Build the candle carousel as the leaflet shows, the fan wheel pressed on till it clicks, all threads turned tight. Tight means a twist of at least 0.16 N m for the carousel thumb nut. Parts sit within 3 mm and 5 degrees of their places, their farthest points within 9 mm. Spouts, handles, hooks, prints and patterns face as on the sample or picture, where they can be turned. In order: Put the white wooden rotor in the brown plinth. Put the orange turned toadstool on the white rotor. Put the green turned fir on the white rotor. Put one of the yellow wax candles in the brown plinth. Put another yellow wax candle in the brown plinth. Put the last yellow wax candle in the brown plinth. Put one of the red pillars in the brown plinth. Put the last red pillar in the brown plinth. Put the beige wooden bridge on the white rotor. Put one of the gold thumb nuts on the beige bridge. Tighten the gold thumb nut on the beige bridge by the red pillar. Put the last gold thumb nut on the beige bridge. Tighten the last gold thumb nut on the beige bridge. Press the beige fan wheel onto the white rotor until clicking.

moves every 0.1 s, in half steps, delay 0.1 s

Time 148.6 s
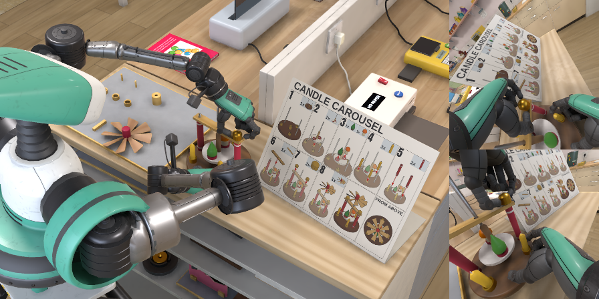C543 R491812566515565575598499482049t523504625i520592626m506544572r490540565l479539559e505738483 L507784572501600501402500518019t516477607i517430607m507455569r490459561l479460556e401730593

L500502504498404501500m500501504r500500502l500500502
L502500503500396500500r500500502l500500502
L501500502500390500500r500500502
L501502502500386500500
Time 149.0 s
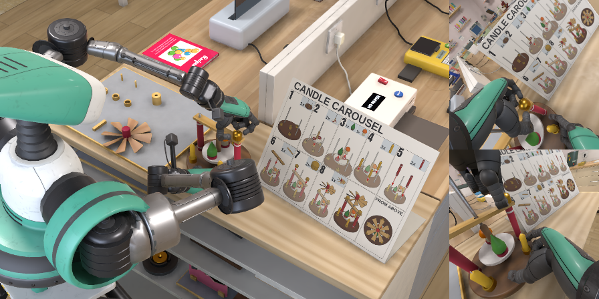C543 R491812566515565575598499482049t523504625i520592626m506544572r490540565l479539559e505738483 L506784572501600500417501445019t516477607i517430607m507456574r490459565l478461559e406725591

L501502502501384502500r500501501
L501502502501384502500e590504444
L502502499501384502500
L502502499501384502500
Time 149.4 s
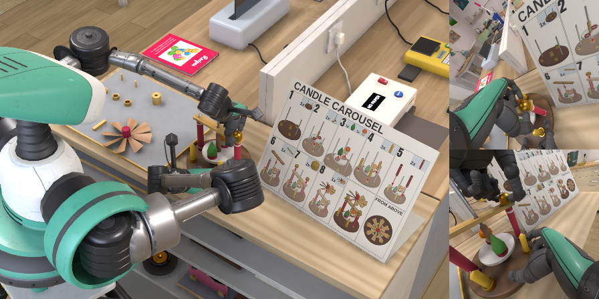C543 R491812566515565575598499482049t523504625i520592626m506544572r490540565l479539559e505738483 L506784572502600501480501402019t516477607i517430607m507456574r490460566l478461559e422727581

L501504497499382503500e582514420
L499502498498382504500e576498414
L501500497499386503500
L501500497501422502500
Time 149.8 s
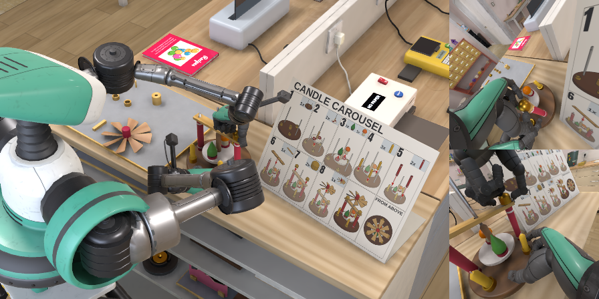C543 R491812566515565575598499482049t523504625i520592626m506544572r490540565l479539559e505738483 L506784572501600501557500418019t516477607i517430607m507456574r490460566l478461559e437729565

L501502497498464501500
hold
hold
hold
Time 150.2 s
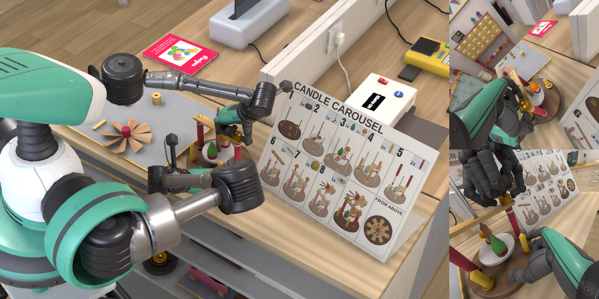C543 R491812566515565575598499482049t523504625i520592626m506544572r490540565l479539559e505738482 L505784571501600500570500428019t516477607i517430607m507456574r490460566l478461559e440730561

L504502502500506500500t501495500i501504500
L502502503500510500500t501490500i501510501
L502502503500520500500t501494500i500501500e491488515
L502502503500534500500t500497498i500502498m500500499r500500499l500500499
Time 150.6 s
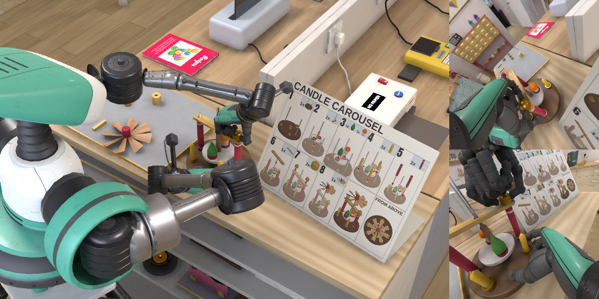C543 R491812566514565575598499482049t523504625i520592626m506544572r490540565l479539559e505738483 L506784571501600501564500423011t517472607i518435608m507456574r490460566l478461559e439729563

L501502506500564500500t500495496i501504496m500500497r500500497l501500497
L500504507500592500500t500492496i501508496
L500500507500610500500m500500497r500500497e436470575
L501500506500614500500t501489496i501509497m500500497r500500497l501500498
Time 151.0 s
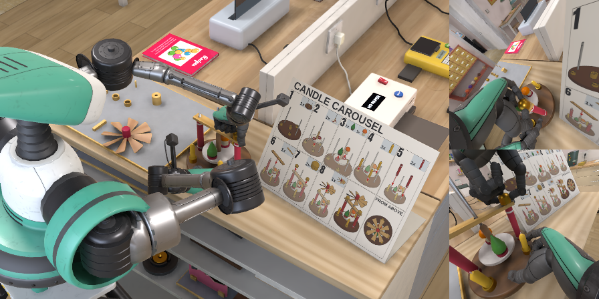C543 R491812566514565575598499482049t523504625i520592626m506544572r490540565l479539559e505738483 L506784571501600501513501401010t517471606i518436606m507456571r490460563l479461557e429725574

L504502507500614500500m500500497l501500498e424476567
L504502507498614501500m500500497r500500497l500500498e418482561
L503502505498614501500m500500497r500500497l500500498e418492554
L505502504498614501500m500500497l500500498
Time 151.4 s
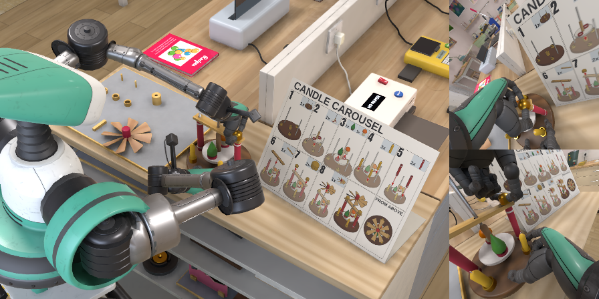C543 R491812566514565575598499482049t523504625i520592626m506544572r490540565l479539559e505738483 L506784572500600500439500421010t518471606i518436607m507456567r490460560l479461554e414721587

L505504504500612500500m500500497r500499498l500499498
L506504501499610498500e443506526
L506502501499602498500m500499498r500499499l500499499
L506502501497594499500e479506508
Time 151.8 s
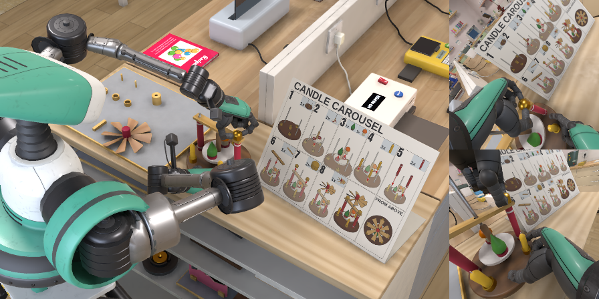C543 R491812566515565575598499482049t523504625i520592626m506544572r490540565l479539559e505738482 L506784572500600501401500483010t518470606i518435607m507456564r490459558l479460552e402722592

L506502501498588501500r499499499l500499499
L506502501500586500500
L506502499499588498500e524566492
L504502500500596500500r500499499
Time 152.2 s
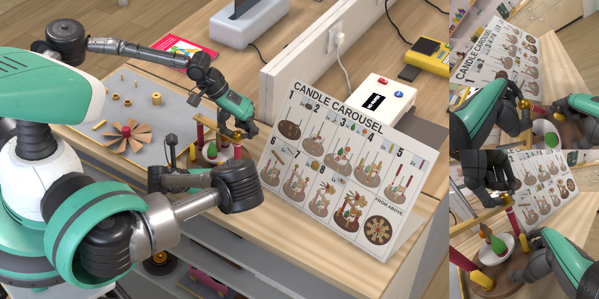C543 R491812566515565575598499482049t523504625i520592626m506544572r490540565l479539559e505738483 L507784572500600501409500542010t517470606i518436607m507455563r490459557l478459551e403729592

L504502500500606500500
L503502498500612500500
L503502498498614501500
L501502497500584500500
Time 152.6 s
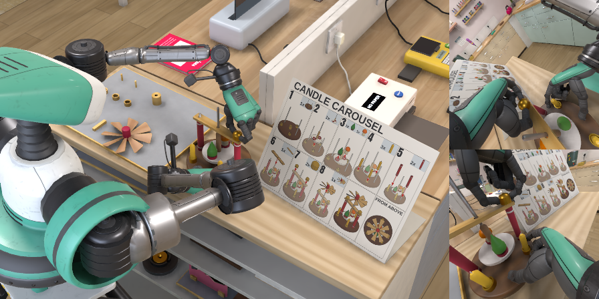C543 R491812566515565575598499482049t523504625i520592626m506544572r490540565l479539559e505738483 L507784572501600500462500592010t517470606i518436607m507455563r490458556l478459551e420736583

L501502497500542500500
hold
hold
hold
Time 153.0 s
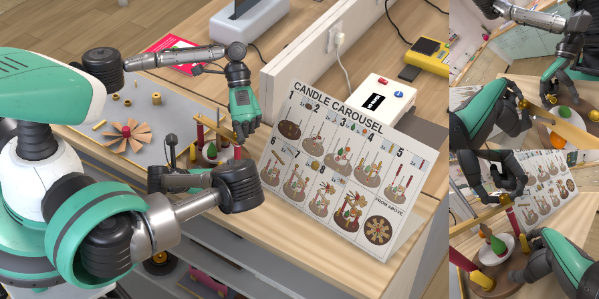C543 R491812566515565574598498482049t523504625i519592626m506544572r490540565l479539559e505738483 L507784571501600499480501598010t517470606i518436607m507455563r490458556l478459551e425736578

L503502501503496501500t501493497i501506497r500499500
L503502501503490501500t500498499i500502499r500499500
L501502502503482501500t500501500i500499500r500501500
L502502503501472502500t500502500i500498500r500501500
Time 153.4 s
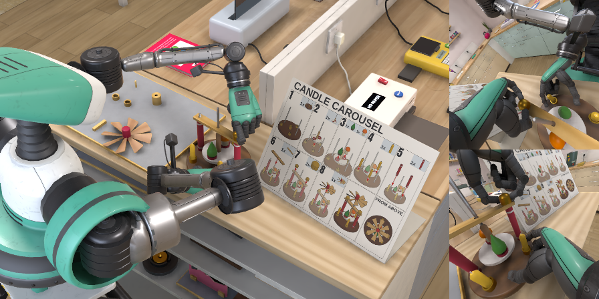C543 R491812566515565574598498482049t523504625i519592626m506544572r490540565l479539559e505738483 L507784571501600500474500597011t516471607i518435607m507455563r490458556l478459551e423736580

L503502505501440502500t500503500i500497500e439498545
L501502506503408501500t500503500i500497500
L499502506502392499500t500504500i499496500
L499502506499392498500m500500502r500500501l500501501e418472542
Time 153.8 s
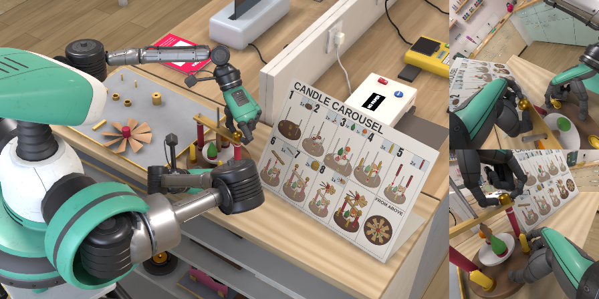C543 R491812566515565575598498482049t523504625i519592626m506544572r490540565l479539559e505738483 L507785572500600502428499570016t516475607i517432607m507455563r490458556l478459551e409735589

L500502504499400498500m500501505r500502503l501502503
L502500503499408498500m500500506r500501506l501502505
L503502501499410498500m500500506l500501503
L502502503500408500500m500500506r500500503l500500502
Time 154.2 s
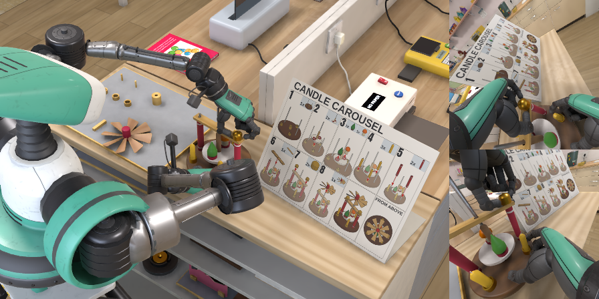C543 R491812566515565575598499482049t523504625i520592626m506544572r490540565l479539559e505738483 L507785572500600501402500519019t516477607i517430607m507456568r490460561l479461555e401730593

L502502503500404500500r500500502l500500502
L501500502500398500500r500500502
L501500502500390500500m500500501r500500502
L501500502500384500500r500500502l500500502
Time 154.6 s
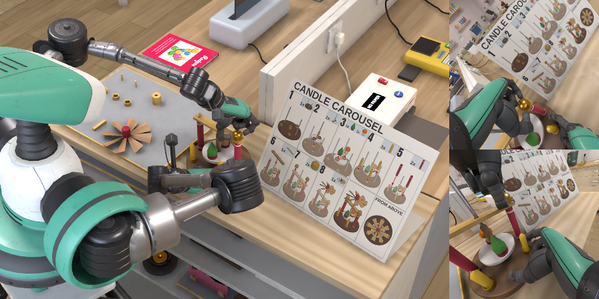C543 R491812566515565575598499482049t523504625i520592626m506544572r490540565l479539559e505738483 L506784572501600500416501445019t516477607i517430607m507456573r490460564l478461557e406725591

L501502502500382500500r500500502
L501502502501384502500e588504445
L500502500501384502500l501500501
L502500499499384503500
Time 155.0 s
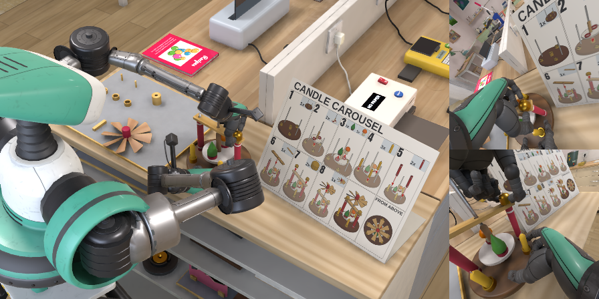C543 R491812566515565575598499482049t523504625i520592626m506544572r490540565l479539559e505738483 L506784572502600501481501402019t516477607i517430607m507456574r490460566l478461559e422727581

L501502497499384503500e580516421
L499504498499384503500e576502414
L501502497499388503500
L502500499498420501500
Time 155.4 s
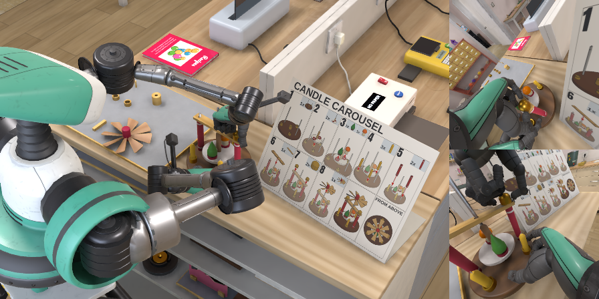C543 R491812566515565575598499482049t523504625i520592626m506544572r490540565l479539559e505738483 L506784572502600501548500413019t516477607i517430607m507456574r490460566l479461559e434728570

L502502499498464501500
L500502504500492500500
hold
L501502502
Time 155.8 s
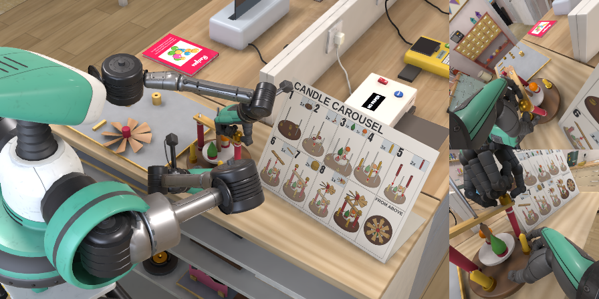C543 R491812566515565575598499482049t523504625i520592626m506544572r490540565l479539559e505738483 L506784571501600501569500428019t516477607i517430607m507456574r490460566l479461559e440730561

L503502501500502500500t501495500i500504501
L503502501500506500500t501490500i501509501
L502502503501512502500t501494500i500501500
L500500504501522502500t501493497i501506496m500500499r500500498l500500499e492490517
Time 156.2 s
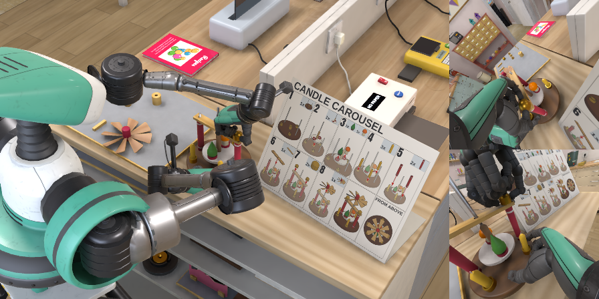C543 R491812566515565575598499482049t523504625i520592626m506544572r490540565l479539559e505738483 L506784571501600501566500425011t517471607i517435608m507456574r490460566l479461559e439730562

L501500506500540500500t501487493i502512492m500500497r500500497l500500497
L500502507498570501500t502480489i504518489
L501500509498594501500i503517491m500500497r500500497l501500497e447474569
L503500508500604500500t503478488i504519490m500500497r500500497l501499498e436468571
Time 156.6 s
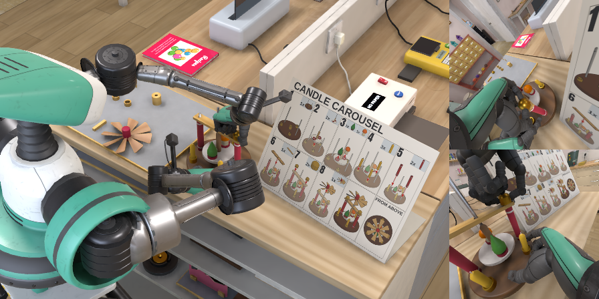C543 R491812566514565575598499482049t523504625i520592626m506544572r490540565l479539559e505738483 L506785571501600501529501404009t517470606i518436606m507456571r490460563l479461556e432727571

L503502508500606500500m500500497l501499498e429470568
L504502507500606500500m500500497r500500497l500500498e424478564
L504502507498606501500m500500497l500500498e421486559
L505502504498608501500e418492554
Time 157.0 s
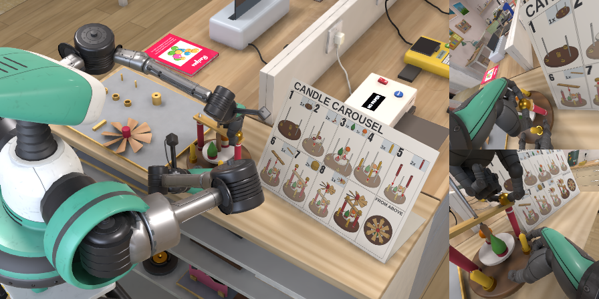C543 R491812566514565575598499482049t523505625i520593626m506544572r490540565l479539559e505738482 L506784572501600501458501409009t518470607i518435607m507456567r491460559l479460554e418722584

L505504504498608501500m500500497r500499498l500499498
L506504501500608500500
L506504501498604501500e440506528
L506504501498600501500i504520489m500499498r499499499l500499499
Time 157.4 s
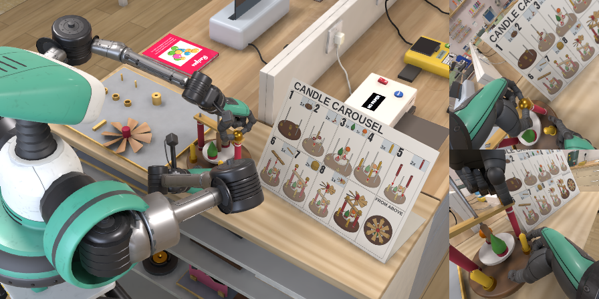C543 R491812566514565575598499482049t523505625i520593626m506544572r490540565l479539559e505738482 L506784572500600501408501461009t518470607i518435607m507456564r491459558l479459552e404723592

L506504499497594499500
L506504499499592498500
L505504497500590500500r500499499
L503504498500592500500
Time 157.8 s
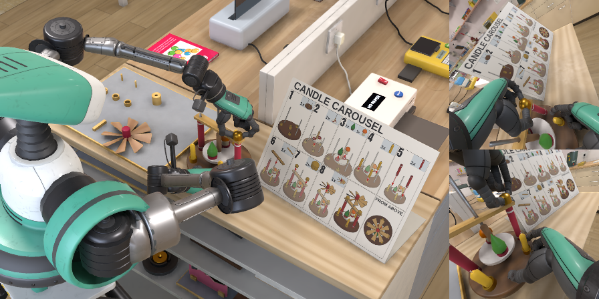C543 R491812566515565575598498482049t523504625i519593626m506544572r490540565l479539559e505738483 L507784573501600501403501523010t520470607i518435607m507455562r490458557l478459551e401727593

L504504495498594501500
L502504496498580501500
L501502494498548501500
L500502496
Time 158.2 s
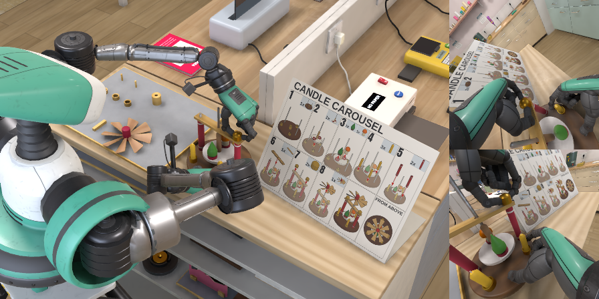C543 R491812566515565574598498481049t523504625i519592626m506544572r490540565l479539559e505738483 L507784572501600500424501565009t523469606i518435608m507455562r490458556l478459551e407733591

hold
Lt496479487i505520487r500499499
L500502496501506502500
L501502497501534502500e526502486
L501502497501562502500
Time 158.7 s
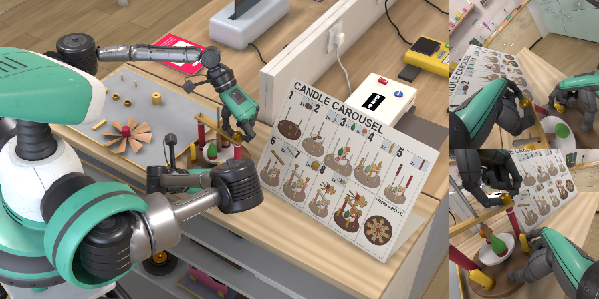C543 R491812566516565574598498481050t523503625i519593626m506544572r490540565l479539559e504738483 L507784572501600501428501569009t523469607i517435608m507455562r490457556l478459551e410734589

L501502497499556503500t495480488i505521487
hold
hold
L500502500500504500500
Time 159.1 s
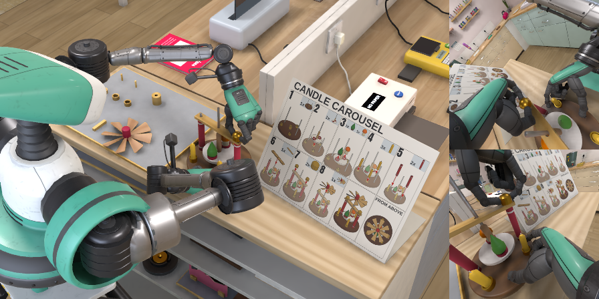C543 R491812566515565574598498481050t523503625i519592626m506544572r490540565l479539559e504738483 L507784572500600500450500587009t524469607i517435608m507455562r490457556l478459551e416735585

hold
Lt494479487i505521486
L500502500501518502500
L500502500501552502500
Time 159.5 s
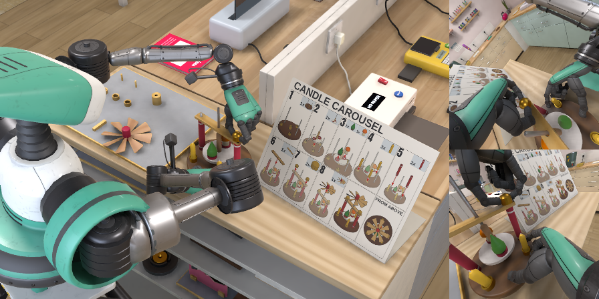C543 R490812566516565574598498481050t523503625i519592626m506544572r490540565l479539559e504738483 L507784572501600500451501587009t523469607i517435608m507455562r490457556l478459551e417735585

L502502499501564502500
L502502499500544500500t494480488
hold
Lt491479487
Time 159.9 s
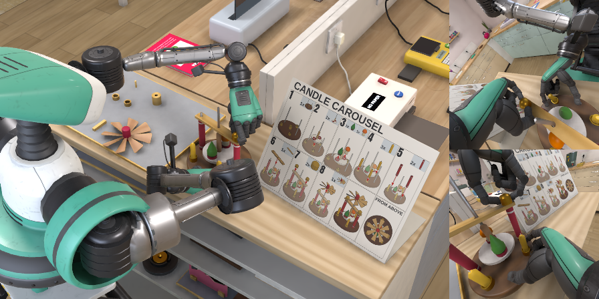C543 R491812566515565574598498481050t522502625i519591626m506544572r490540565l479539559e504738483 L507784571501600500479500598009t524469607i517435608m507455562r490457556l478459551e426735578

hold
Lt495483491i504518489
Lt497493497i502508497
Lt500501500i500499500
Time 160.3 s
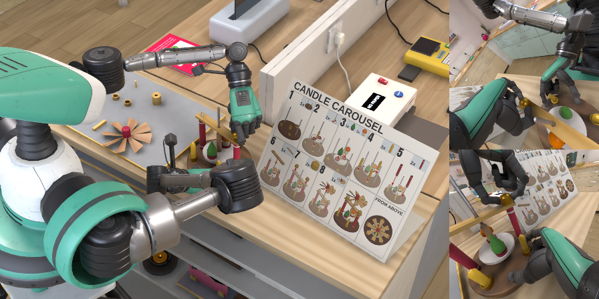C543 R490812566515565574598498481051t522502625i519592626m506544572r490540565l479539559e504738483 L507784571501600500480500598009t524469607i517435608m507455562r490457556l478459551e426735578

hold
Lt500502500i500498500
Lt500503501i500497500
Lt498506501i499495500m500500501r500501501l500500501
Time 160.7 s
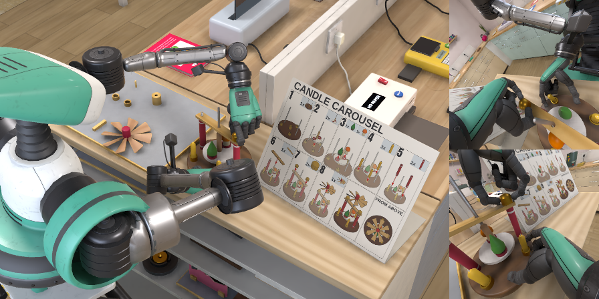C543 R490812566515565574598498482051t522502625i519592626m506544572r490540565l479539559e505738483 L507784571501600500481500598012t524471607i517433608m507455562r490457556l478459551e426735578

Lt496511500i499490499m500501505r500502504l500500503
Lt494510500m500502507l500501503
Lt494507500m500502508r500501507l501502506
Lt496503499m500500506r500501505l500501503
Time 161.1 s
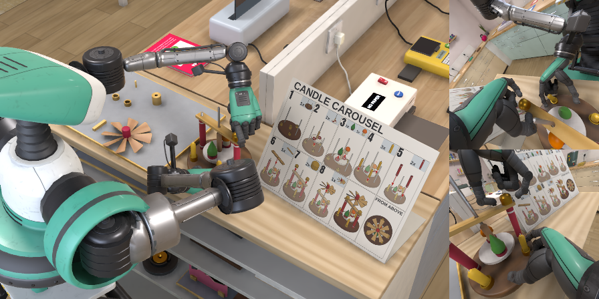C543 R491812566515565575598498482051t522502625i519592626m506544572r490540565l479539559e505738483 L507784571501600500481500598027t519482608i516423607m507457569r490459560l478460555e426735578

Lm500500505r500501504l500500503
L502500503t499500499r500500502l500500502
L502480503r500500502
L502452503e498470504
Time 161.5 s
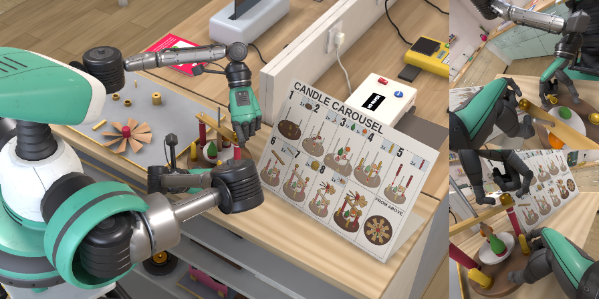C543 R491812566515565575598498482051t522502625i519592626m506544572r490540565l479539559e505738483 L507783571501600500481500598028t516483607i516423607m507457574r490460565l478460558e426735578

L502420503l500500501
L500402504501498502500
L494410509501488502500l501501501
L480432517500478500500
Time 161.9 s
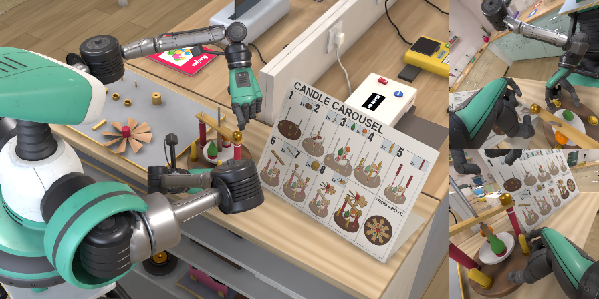C543 R491812566514565575598499482051t522502625i519592626m506544572r490540565l479539559e505738483 L506766571500600501478499598028t516483607i516423607m507457574r490460566l478460559e425726579

L461464532500470500500
L446484541498464501500e412494560
L441504544498460501500e403500556
L442512543498460501500e404504546
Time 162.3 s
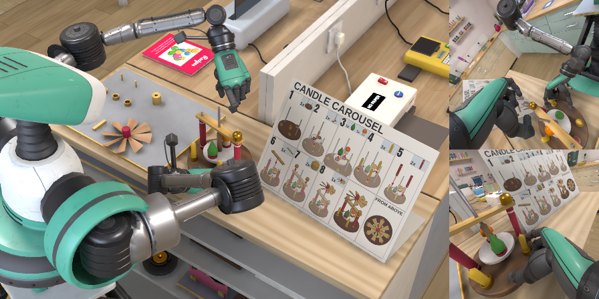C543 R491812566514565575598499482051t523503625i520593626m506544572r490540565l479539559e505738483 L498761577500600501459499591028t516483607i516423607m507457574r490460566l479461560e414725587

L446518541500460500500
L447522540500460500500
L451522538500460500500
L455522538498460501500
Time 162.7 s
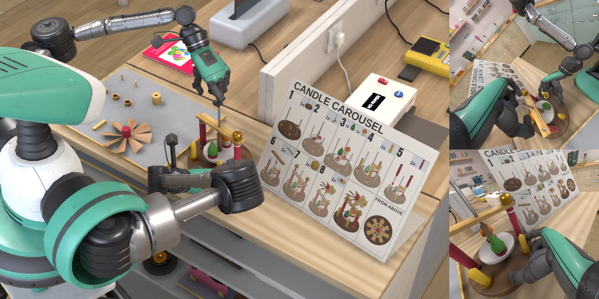C543 R491812566514565575598499482051t523503625i520593626m506544572r490540565l479539559e505738483 L485764586500600501433499574028t516483607i516423607m507457574r490460566l479461560e390727596

L456522535498460501500
L457522534500460500500
L457522534500460500500
L457522534500460500500e428496498
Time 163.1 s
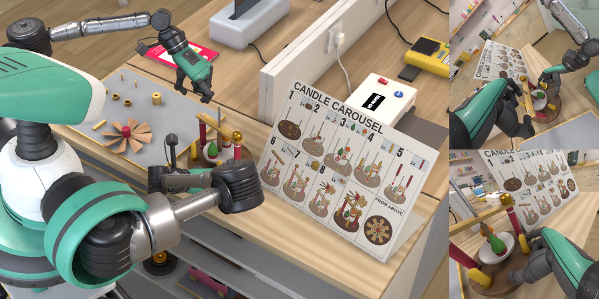C543 R491812566514565575598499482051t523503625i520593626m506544572r490540565l479539559e505738483 L476768592500600501415500552028t516483607i516423607m507457574r490460566l479461560e375728597

L459522533500462500500
L461520532500462500500
L461520532498460501500
L461522532498460501500
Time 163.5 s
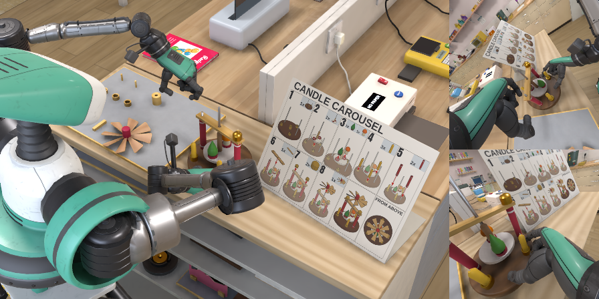C543 R491812566514565575598499482050t523503625i520593626m506544572r490540565l479539559e505738482 L467772598500600501404500527028t516483607i516423607m507457574r490460566l479461560e362728596

L461520532500460500500
L461520532500460500500
L461520532500460500500
L463520531500460500500
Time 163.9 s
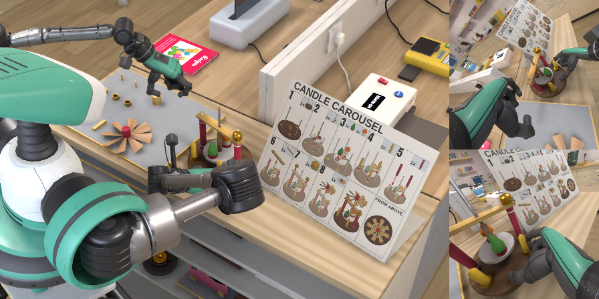C543 R491812566514565575598499482050t523503625i520593626m506544572r490540565l479539559e505738482 L459776604501600500400501499028t516483607i516423607m507457574r490460566l479461560e352729593

L461518529501460502500
L461518529501460502500
L463520531500460500500
L463520531500460500500
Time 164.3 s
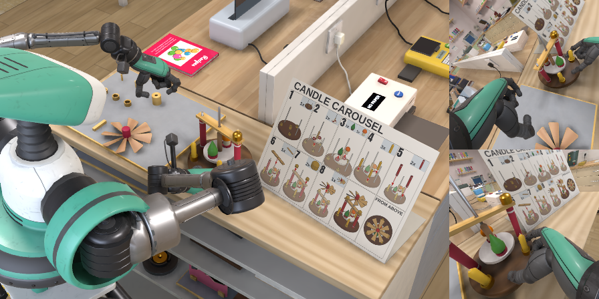C543 R491812566514565575598499482050t523503625i520593626m506544572r490540565l479539559e505738482 L451780610501600501404501472028t516483607i516423607m507457574r490460566l479461560e344729590

L463520531498460501500
L463520531498460501500
L461520529500460500500
L461520529501460502500
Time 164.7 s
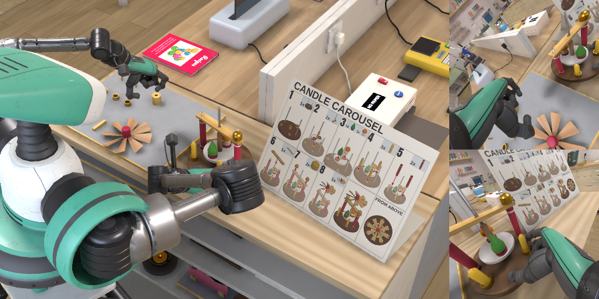C543 R491812566514565575598499482050t523503625i520593626m506544572r490540565l479539559e505738482 L444783615501600500414501449028t516483607i516423607m507457574r490460566l479461560e340729588

L463520531501460502500
L463520531500460500500
L461520532500460500500
L460520530498460501500
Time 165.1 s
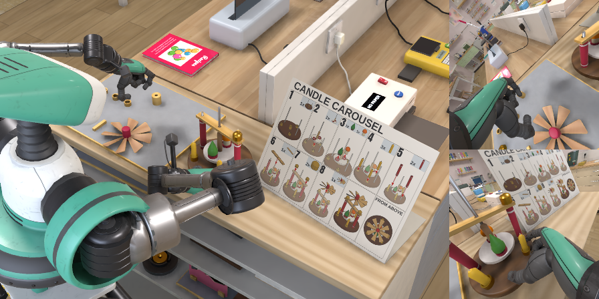C543 R491812566514565575598499482050t523503625i520593626m506544572r490540565l479539559e505738482 L435787621501600501431501427028t516483607i516423607m507457574r490460566l479461560e336730585

L461520532499460503500
L459520533501460502500
L459520533501460502500
L457522534500460500500
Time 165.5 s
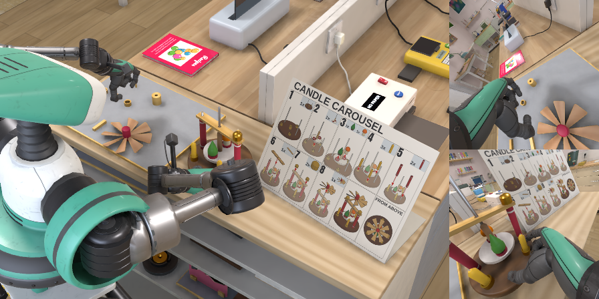C543 R491812566514565575598499482050t523503625i520593626m506544572r490540565l479539559e505738482 L427790627501600501454501411028t516483607i516423607m507457574r490460566l479461560e333730584

L457522534500460500500
L456522535500460500500
L453524534501460502500
L451524535499460503500
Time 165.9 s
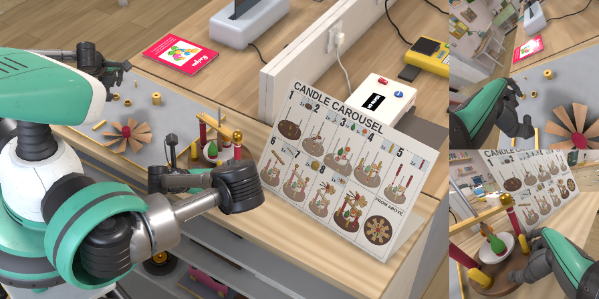C543 R491812566514565575598499482050t523503625i520593626m506544572r490540565l479539559e505738482 L416795634501600501484501401028t516483607i516423607m507457574r490460566l479461560e332730583

L452524537498460501500
L450524541500460500500
L446528541500460500500
L444530542501460502500
